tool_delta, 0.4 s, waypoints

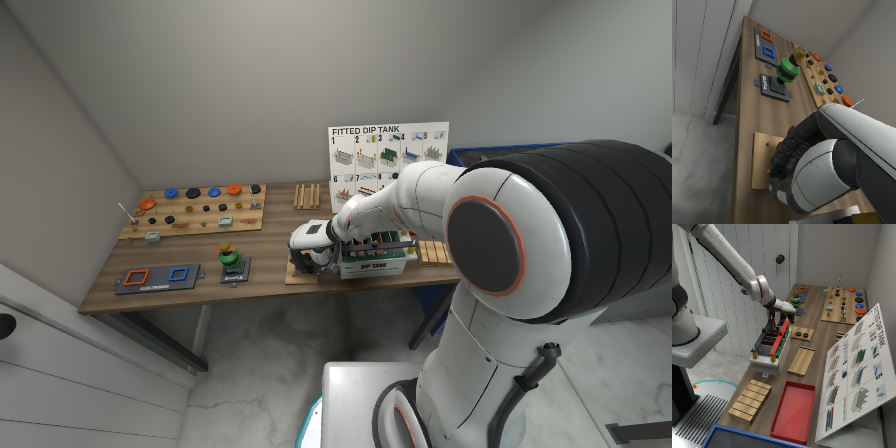R -76 678 426, 0 100 -1, -91 0 42, 15, tips 21 47 176, 34 83 178, 9 83 177, -14 57 90, -30 56 81. Base. Camera 710, 0 75 66, 100 0 0

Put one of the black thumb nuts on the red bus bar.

R500501426500500500485t502523492i497488496m499490496r500501495l500502496 B500500500
